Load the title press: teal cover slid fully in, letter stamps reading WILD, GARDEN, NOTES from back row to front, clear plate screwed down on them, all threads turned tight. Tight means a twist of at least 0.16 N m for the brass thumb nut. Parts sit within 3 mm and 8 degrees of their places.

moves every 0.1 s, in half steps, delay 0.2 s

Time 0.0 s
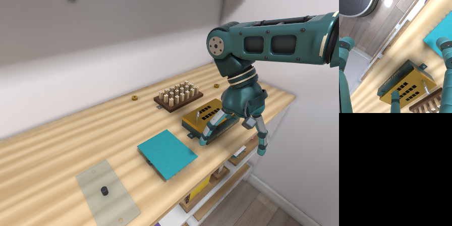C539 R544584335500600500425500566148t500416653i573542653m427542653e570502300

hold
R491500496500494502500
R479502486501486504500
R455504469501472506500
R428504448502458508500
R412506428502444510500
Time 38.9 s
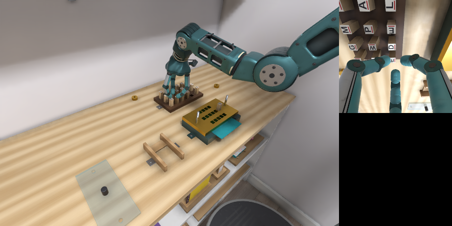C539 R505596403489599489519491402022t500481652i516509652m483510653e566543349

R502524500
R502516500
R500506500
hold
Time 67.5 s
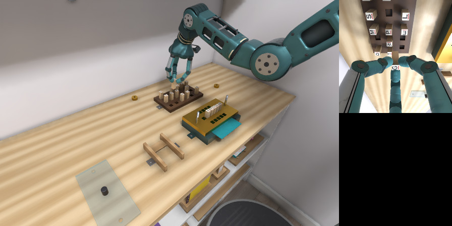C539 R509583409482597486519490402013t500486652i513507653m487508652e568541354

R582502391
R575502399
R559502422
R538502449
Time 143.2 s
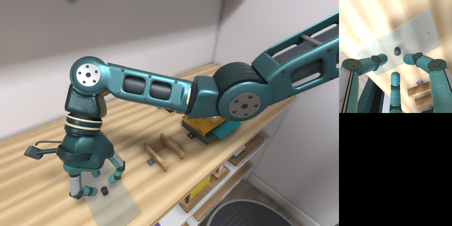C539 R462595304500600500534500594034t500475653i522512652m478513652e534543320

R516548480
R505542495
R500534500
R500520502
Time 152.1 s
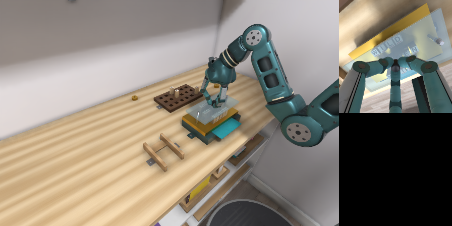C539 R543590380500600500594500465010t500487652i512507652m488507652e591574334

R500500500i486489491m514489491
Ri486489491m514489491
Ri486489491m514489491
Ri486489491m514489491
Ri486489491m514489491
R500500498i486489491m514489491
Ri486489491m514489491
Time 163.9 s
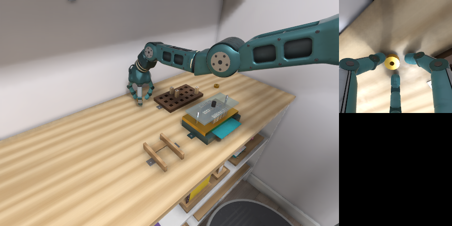C539 R470611415495600502590505457041t500471653i523513652m473515652e540542366

Ri496498500m504498500
Rt500504500i496498500m504498500
Rt500505500i496498500m504498500
Rt500501500i501500500m504498500
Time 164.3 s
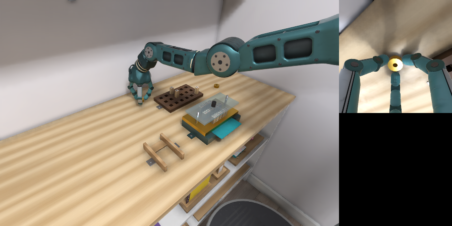C539 R470611415495600502590505457030t500478653i519511652m478513652e540542366

Rm504498500
Rt500501500i499499500m501500500
Rt500506498i494496498m504498498
Rt500507497i492495497m506497497
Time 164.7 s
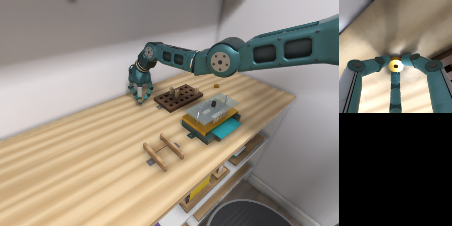C539 R470611415495600502590505457025t500480653i518510653m481511653e540542366

Ri493496497
Ri493496497m506496497
Rt500506497i492495496m507496496
Rt500506498
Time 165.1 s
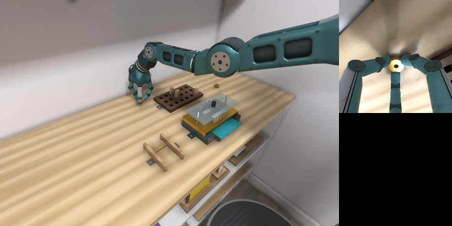C539 R470611415495600502590505457023t500482652i517510652m482510652e540542366

Ri491495496m507496497
R500498500
R500496500
R500490500
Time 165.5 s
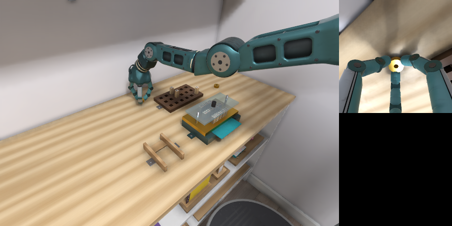C539 R470611415495600502590505457022t500481652i517510652m482510651e540542366

R500466500
R504440497500498500500
R516426487500490500500
R534426475500482500500
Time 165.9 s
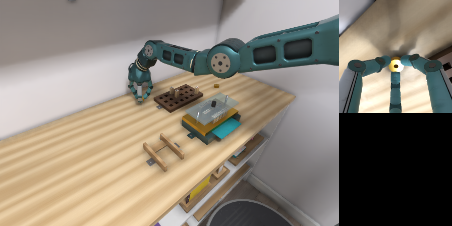C539 R470608415495600502590505457022t500481652i517510652m482510652e541544366

R554446456500470498500
R575472439500456498500
R591490426498446498500
R601492418498440498500
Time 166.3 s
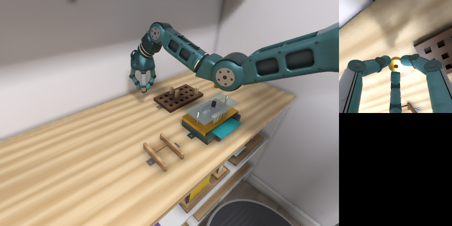C539 R476593410494600502595506468022t500482652i517510652m482510652e546554363

R605490413498438498500
R601490416498438498500t500507497i491496496
R587492429497448496500i490496496
R561496449497462496500i490496496
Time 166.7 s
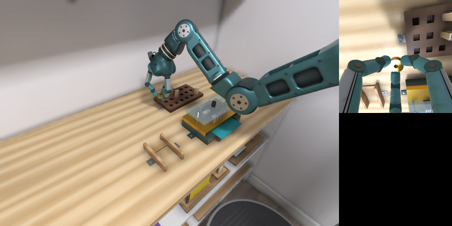C539 R493591395494600501600506503022t500482652i517510652m482510652e559569357

R535500470497476496500i490496496
R514500489i490496496
R504500497i490496495
Ri490496495
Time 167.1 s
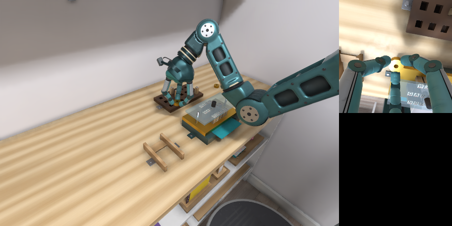C539 R509590382494600499594506535022t500482652i517510652m482510652e566575353

Ri490496495
Ri490497496
Ri490497496
R500500500i490497496
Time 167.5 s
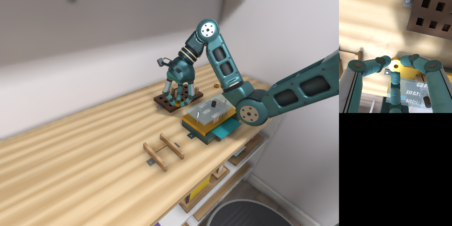C539 R510590381495600498593505537022t500482652i517510652m482510652e566575354

Ri490497496
Ri490497496e505494495
Ri490497496e509488492
R500502500i490497496e510484490
Ri490497496e512484489
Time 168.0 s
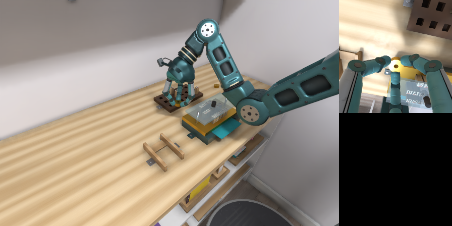C539 R510590381495600498593505537022t500482652i517510652m482510652e566574353

Ri490497496e512482489
Ri490497496e512478489
Ri490497496e514476487
Ri490497496e516472487
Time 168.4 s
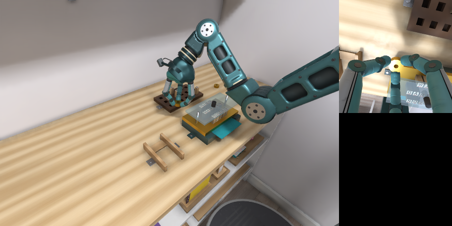C539 R510590381496600498593505537022t500482652i517510652m482510652e568571351

Ri490497496e516470487
Ri490497496e516468487
Ri490497496e514466487
Ri490497496e514466487
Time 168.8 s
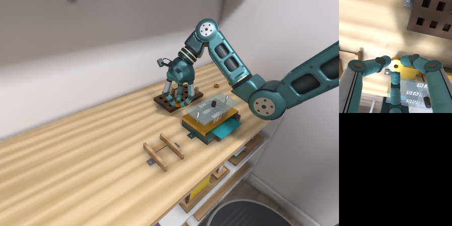C539 R510590381496600498593505537022t500482652i517510652m482510652e571565349

Ri490497496e512466489
Ri490497496e512466489
Ri490497496e512466489
Ri490497496e510464490
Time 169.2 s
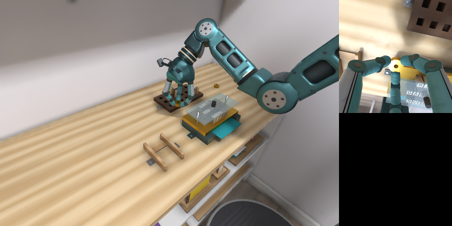C539 R510590381496600498593505537022t500482652i517510652m482510652e573558347

Ri490497496e509464492
Ri490497496e509464492
Ri490498496e509464492
R500498500i490498496e507462494
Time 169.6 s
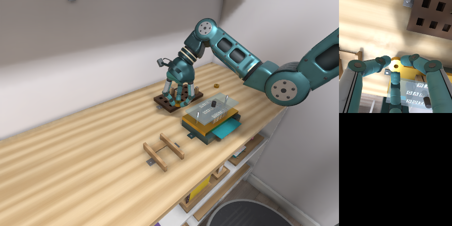C539 R510590381496600498593505537022t500482652i517510652m482510652e575550345

Ri490498496m508495497e505466495
Ri490498496e505472495
Ri490498496e504480497
R500498500i490498496m507496497e504484497
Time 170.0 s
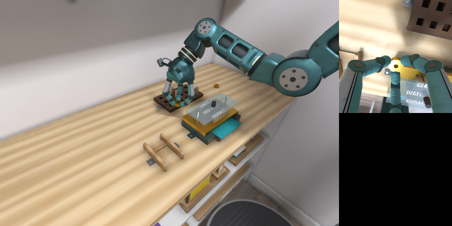C539 R510590381496600498593505537022t500482652i517510652m482510652e576542344

Ri490498496e502490498
Ri490498496
Ri490498496
Ri490498496
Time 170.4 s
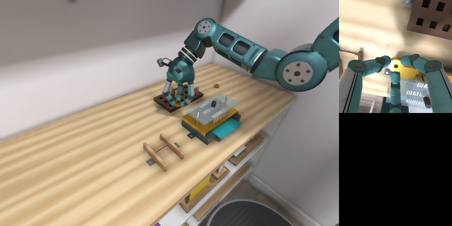C539 R510590381496600498593505537022t500482652i517510652m482510652e576539343

Ri490498496
R500498500i490498496
Ri490498496
R505484495500498500500i490498496
R517450484500490502500i490498496
R538432468500478502500i490498496
R567444447500462500500i490498496
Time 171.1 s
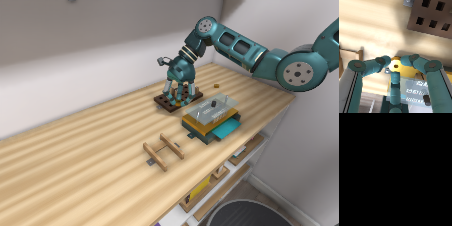C539 R510589381496600498593505538022t500482652i517510652m482510652e577539343

R579468437500454498500i490498496
R567482447500462498500i490498496
R542490465500476498500i490498496
R519498484498488498500i490498496
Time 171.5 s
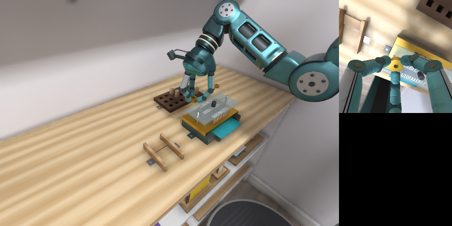C539 R522578371495600498581505558022t500482652i517510652m482510652e583542338

Ri490498496
Ri490498496
Ri490498496
R500504500i490498496
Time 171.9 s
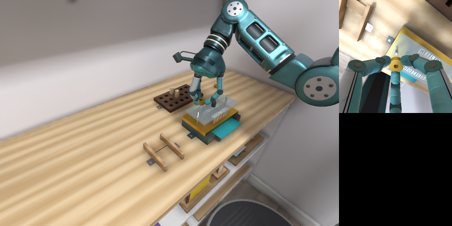C539 R527577367496600496574505567022t500482652i517510652m482510652e586543336

R498520498500500498500i490498496
R496534499i490498496
R498538500500500498500t499506498i490498496
R498534500i490498496
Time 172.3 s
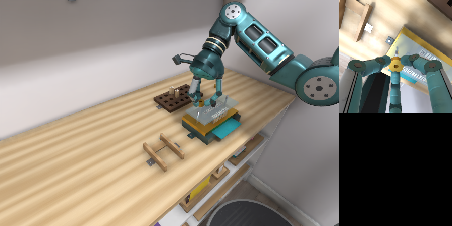C539 R527580366497600496574505567022t500482652i517510652m482510652e586543336

R500526500i490498496
R500518500502502500500t499506497i490498496
R502514500502510500500t499506497i490498496
R500510500500526500500t499506497i490498496
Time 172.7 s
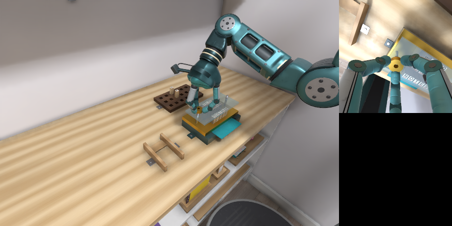C539 R527586367497600496574505567022t500481653i517510652m482510652e586543335

R500506500500550502500t499506497i490498496
R500504500500570502500i490498496
R500502500500586500500i490498496
R500500502500594500500t499506498i490498496
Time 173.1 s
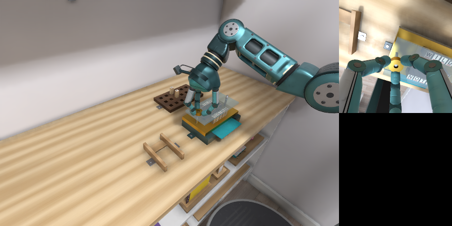C539 R527589367497600497589504546022t500481652i517510652m482510652e589544332

R500500502502596500500t499506498i490498496m507495497
R500500502502582502500t499506498i490498496
R500500500500546502500i491498496m506496497
R500500500500516502500i491498496m506496497
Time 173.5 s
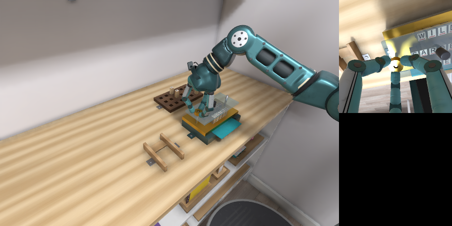C539 R527589367496600500598504482022t500482652i516509652m482510652e596546324

Rt499506497i491498496m508495496
Rt499506497i491499496m508495496
Rt500504499i494499498m505497498
Rt500501500i499500500m501500500
Rt500499500i501500500m499501500
R500500500500500498500t500498500i501501500m498501500
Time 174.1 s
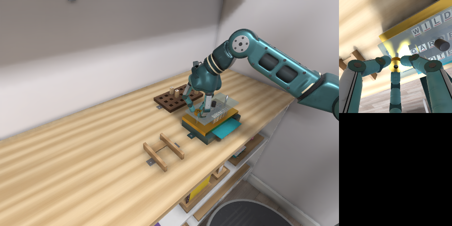C539 R527589367495600501595505469022t500482652i517510652m482511652e598546322

Rt500498500i502501500m498501500
Rt500497500i502501500m498501500
Rt500492500i506504500m494503500
Rt500490500i508505500m493504500
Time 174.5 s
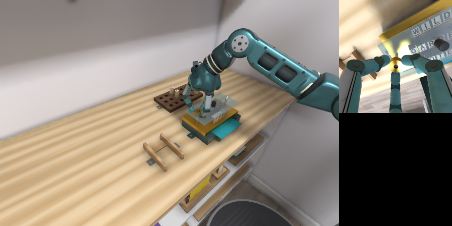C539 R527589367496600501595504469027t500479653i518511652m480512653e597546322

Rm495503500
hold
hold
hold
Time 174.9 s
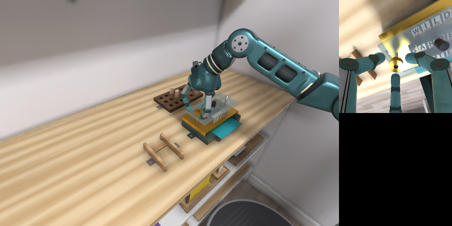C539 R527589367496600501595504469043t500470653i525514652m474515653e597546322

R499500494500494498500
R496500480499480494500
R492502469500474492500
R492502461501482494500
R491498455500494498500
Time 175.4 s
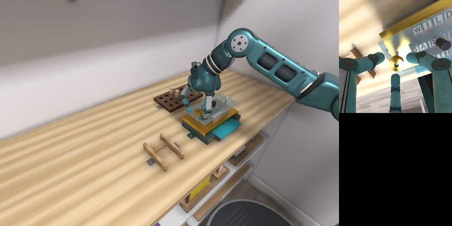C539 R526589365498600500597502475045t500469653i527515652m473515653e597546323

R484494440
R462490447i492495499
R429486490i491495498
R428494539i497498499
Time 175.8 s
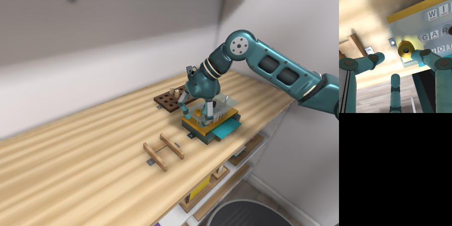C539 R525588356501600500598499482050t500469653i534519654m473515653e598546322

R481508577i500500499
R535516572i501501500
R561510528
R553502481
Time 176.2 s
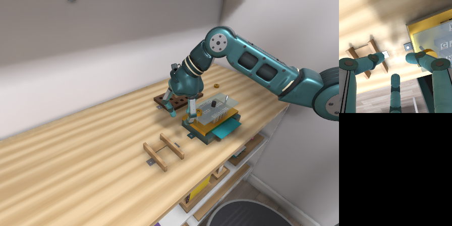C539 R514588361501600500598499482044t500469653i526515652m473515653e588545327

R531500463
R510500451
R491496437i493496499
R467490441i489493498
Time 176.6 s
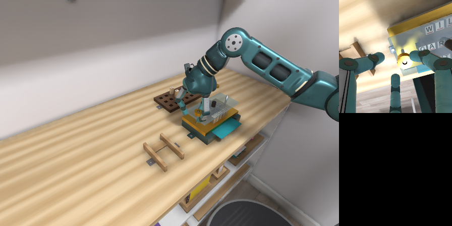C539 R524589362500600501598500482050t500469653i533519654m473515653e595546324

R431486484i485491497
R430492535i493496498
R480508573i499500500
R536516574i502501501
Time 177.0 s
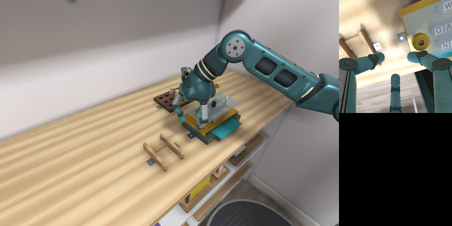C539 R518587354500600501598500482045t500469653i527515652m473515653e593546323

R559510529i503502501
R552500483
R531498461
R510500449
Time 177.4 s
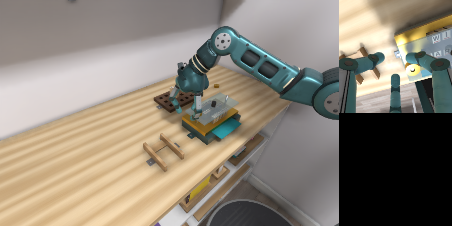C539 R520589366500600500598500482045t500469653i526515652m473515653e591545326

R493496436i493496498
R468490443i488493497
R432486486i485491497
R430494535i494496499
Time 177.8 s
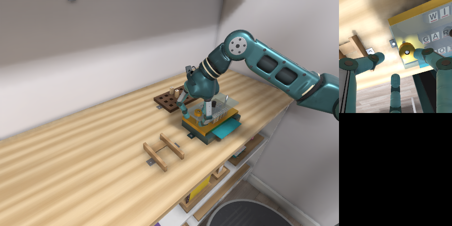C539 R524589357501600500598500482054t500469653i538522655m473515653e597546322

R480508573i500500501
R533516573
R559510529i503501501
R553500481i502501500
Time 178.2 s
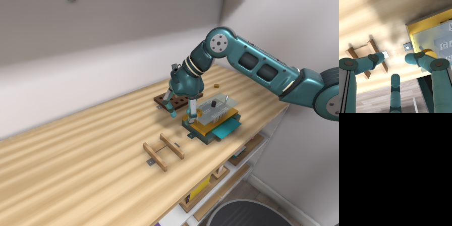C539 R514588361501600500598499482044t500469653i525514652m473515653e588545327

R531498461
R510500451
R491496437i493496498
R468490443i488493497
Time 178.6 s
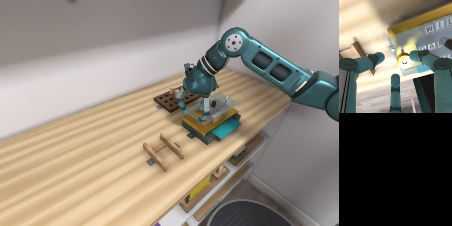C539 R524589363500600500598501482049t500469653i532518654m473515653e595546324

R432486486i485491496
R430492535i494496499
R480506573i500500501
R535516572i503502501
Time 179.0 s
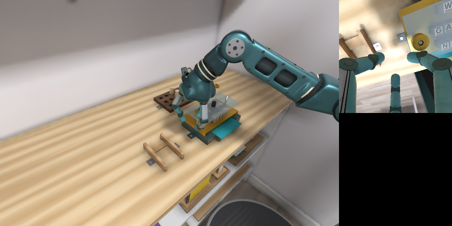C539 R518587354500600501598500482045t500469653i526515652m473515653e593546323

R559510527
R551500481
R531498463
R510500451
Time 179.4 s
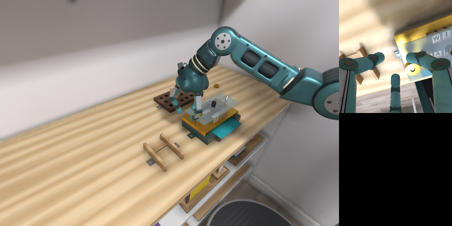C539 R519589366500600500598500482045t500469653i526515652m473515653e591545326

R491496437i493496499
R467490441i489493498
R431486484i484491497
R430492535i493496498
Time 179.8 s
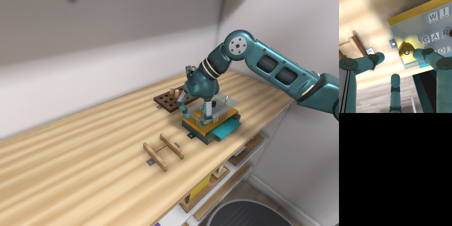C539 R524589357501600500598500482054t500469653i538522654m473515653e597546322

R479508574i499500500
R536516574i503502501
R559510529
R554500483
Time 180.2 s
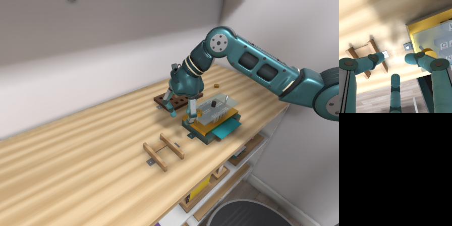C539 R514588361501600500598499482043t500469653i524514652m473515653e588545327

R531498461
R510500449
R491496437i493496498
R468490443i488493497
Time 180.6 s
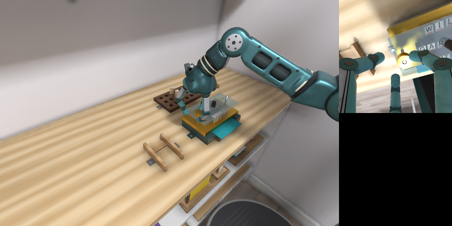C539 R524589364500600500598501482049t500469653i532518654m473515653e595546324

R432486486i485491496
R430494535i494496499
R480508573i500500501
R535516572i503502501
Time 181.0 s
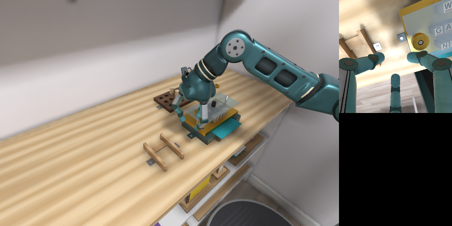C539 R521587353500600501598500482046t500469653i528516652m473515653e593546323

R559510529
R551500481
R531498461
R510500451i497498499
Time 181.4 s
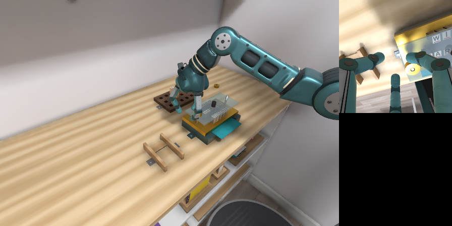C539 R520589366500600500598500482045t500469653i527515652m473515653e591545326

R491496437i493496499
R468490443i489493498
R432486486i485491497
R430492535i493496498
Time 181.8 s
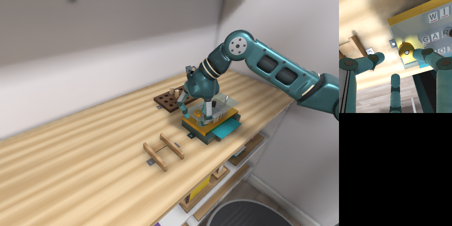C539 R524589357501600500598500482054t500469653i538522654m473515653e597546322

R480506573i499500500
R535516572i503502501
R559510529
R551500481
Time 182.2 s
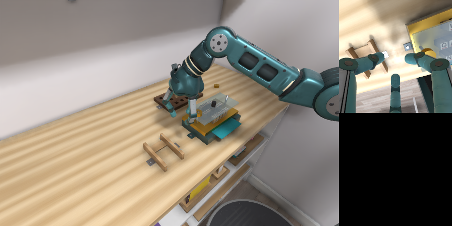C539 R514588361501600500598499482043t500469653i524514652m473515653e588545327

R531498463
R510500451i497498499
R491496437i493496498
R467490441i489494497
